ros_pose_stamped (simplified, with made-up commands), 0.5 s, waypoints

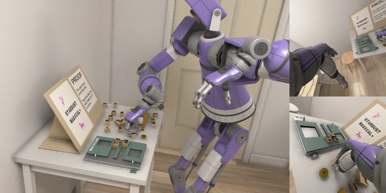R 391 -38 25, 0 0 -100, 100 7 0, 10, tips 15 29 125, 16 64 126, 6 44 74, -10 41 65. L 269 359 363, 0 0 -100, -98 17 0, 96, tips 15 12 123, 21 -106 124, 4 -106 125, -13 -107 122. Base. Camera 824 1068 747, -36 -84 -40, -93 36 8
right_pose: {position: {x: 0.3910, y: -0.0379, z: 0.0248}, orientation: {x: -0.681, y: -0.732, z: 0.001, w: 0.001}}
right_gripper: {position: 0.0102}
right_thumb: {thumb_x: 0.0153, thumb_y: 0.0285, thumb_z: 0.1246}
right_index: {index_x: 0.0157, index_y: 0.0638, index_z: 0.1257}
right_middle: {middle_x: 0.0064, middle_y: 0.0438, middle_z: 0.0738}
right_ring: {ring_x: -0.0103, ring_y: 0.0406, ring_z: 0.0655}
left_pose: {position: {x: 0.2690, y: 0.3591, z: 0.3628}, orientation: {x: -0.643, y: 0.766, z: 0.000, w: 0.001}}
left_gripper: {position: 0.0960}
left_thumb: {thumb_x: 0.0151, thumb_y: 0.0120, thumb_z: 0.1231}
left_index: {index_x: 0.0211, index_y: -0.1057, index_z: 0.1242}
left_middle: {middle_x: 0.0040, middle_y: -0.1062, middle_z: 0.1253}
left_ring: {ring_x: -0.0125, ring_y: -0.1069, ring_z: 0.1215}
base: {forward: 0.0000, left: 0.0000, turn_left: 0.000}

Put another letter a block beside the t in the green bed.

right_pose: {position: {x: 0.4002, y: -0.0302, z: 0.0604}, orientation: {x: -0.682, y: -0.731, z: 0.000, w: 0.001}}
right_gripper: {position: 0.0000}
right_thumb: {thumb_x: 0.0163, thumb_y: 0.0408, thumb_z: 0.1211}
right_index: {index_x: 0.0175, index_y: 0.0524, index_z: 0.1223}
right_middle: {middle_x: 0.0064, middle_y: 0.0438, middle_z: 0.0685}
right_ring: {ring_x: -0.0103, ring_y: 0.0406, ring_z: 0.0602}
left_pose: {position: {x: 0.2685, y: 0.3585, z: 0.3630}, orientation: {x: -0.643, y: 0.766, z: 0.002, w: 0.000}}
left_index: {index_x: 0.0211, index_y: -0.1056, index_z: 0.1242}
base: {forward: 0.0000, left: -0.0001, turn_left: 0.000}
